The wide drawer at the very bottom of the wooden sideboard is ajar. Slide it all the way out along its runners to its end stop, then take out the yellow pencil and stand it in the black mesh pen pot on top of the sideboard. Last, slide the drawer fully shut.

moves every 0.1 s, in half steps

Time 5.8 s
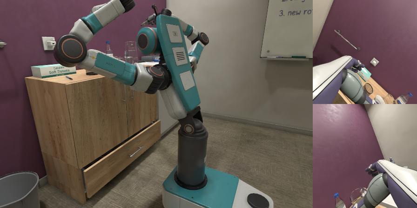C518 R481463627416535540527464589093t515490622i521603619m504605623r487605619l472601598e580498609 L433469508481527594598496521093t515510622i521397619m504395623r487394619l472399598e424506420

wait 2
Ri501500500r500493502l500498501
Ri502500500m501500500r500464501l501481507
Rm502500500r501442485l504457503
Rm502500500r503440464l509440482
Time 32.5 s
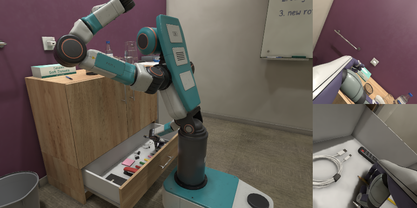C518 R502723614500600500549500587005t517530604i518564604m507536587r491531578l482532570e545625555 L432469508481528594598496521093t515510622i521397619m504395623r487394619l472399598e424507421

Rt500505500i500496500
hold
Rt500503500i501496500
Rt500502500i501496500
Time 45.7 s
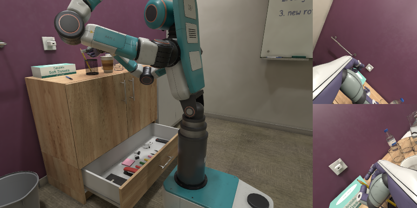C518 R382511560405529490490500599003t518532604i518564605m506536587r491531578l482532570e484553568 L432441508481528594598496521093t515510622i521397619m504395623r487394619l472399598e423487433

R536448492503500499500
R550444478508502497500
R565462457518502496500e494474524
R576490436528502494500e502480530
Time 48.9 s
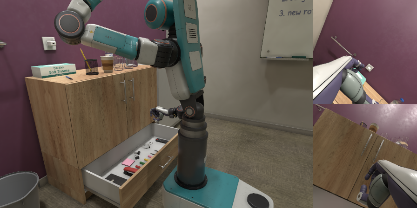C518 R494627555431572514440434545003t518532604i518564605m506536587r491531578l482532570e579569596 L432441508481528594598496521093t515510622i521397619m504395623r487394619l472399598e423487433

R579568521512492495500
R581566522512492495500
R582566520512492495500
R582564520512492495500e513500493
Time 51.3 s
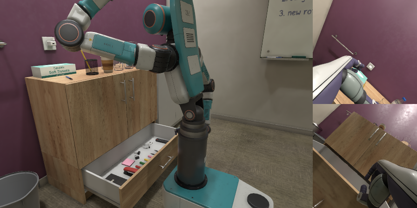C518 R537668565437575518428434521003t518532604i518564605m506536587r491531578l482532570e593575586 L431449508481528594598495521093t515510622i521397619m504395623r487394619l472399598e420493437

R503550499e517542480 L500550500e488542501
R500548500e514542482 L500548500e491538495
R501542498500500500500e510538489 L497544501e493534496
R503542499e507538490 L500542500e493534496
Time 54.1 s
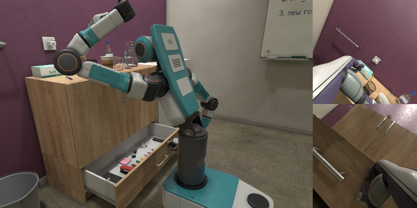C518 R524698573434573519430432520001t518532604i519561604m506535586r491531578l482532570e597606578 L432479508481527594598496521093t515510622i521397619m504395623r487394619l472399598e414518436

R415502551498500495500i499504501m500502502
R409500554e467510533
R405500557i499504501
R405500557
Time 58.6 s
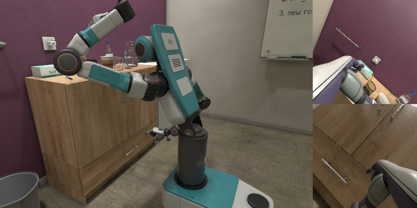C518 R485686596436575518428433520059t515494622i515600619m506536586r491531578l482532570e587607590 L432479508481527594598496521093t515510622i521397619m504395623r487394619l472399598e414518436

hold
hold
hold
hold
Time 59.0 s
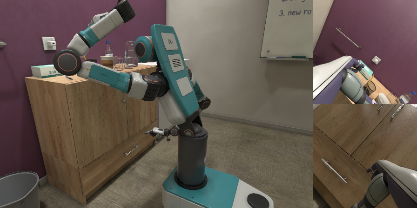C518 R485686596436575518428433520063t515491622i515603619m506536586r491531578l482532570e587607590 L432479508481527594598496521093t515510622i521397619m504395623r487394619l472399598e414518436

hold
hold
hold
hold
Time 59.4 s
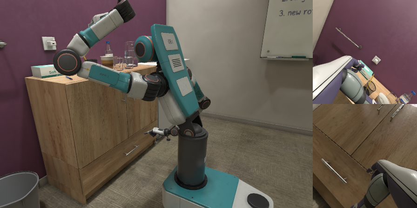C518 R485686596436575518428433520064t515491622i515603619m506536586r491531578l482532570e587607590 L432479508481527594598496521093t515510622i521397619m504395623r487394619l472399598e414518436

done
